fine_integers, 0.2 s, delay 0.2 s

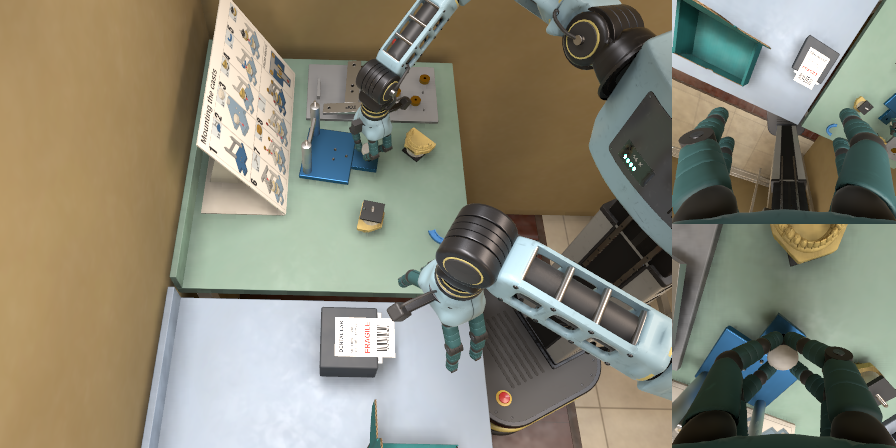R 349 -453 64, 0 0 -100, -9 100 0, 0, tips 19 -9 130, 19 8 131, -19 14 131, -19 -16 131. L 519 32 386, 0 0 -100, 0 -100 0, 112, tips 19 66 131, 19 -66 131, -19 -66 131, -19 66 131. Camera 774 197 1139, -22 -42 -88, -90 43 2
34884,-45310,6373,-1387,31375,69,33,1930,-852,13005,1857,801,13070,-1857,1352,13080,-1857,-1581,13136,51927,3225,38560,-31399,3,28,11170,1857,6610,13104,1857,-6608,13104,-1857,-6609,13104,-1857,6613,13102

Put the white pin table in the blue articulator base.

34657,-45375,5754,-1378,31376,67,0,1843,-325,12779,1857,-220,12640,-1857,224,12659,-1857,-295,12694,51915,3206,38564,-31404,-23,27,11170,1857,6610,13104,1857,-6608,13104,-1857,-6608,13104,-1857,6613,13102
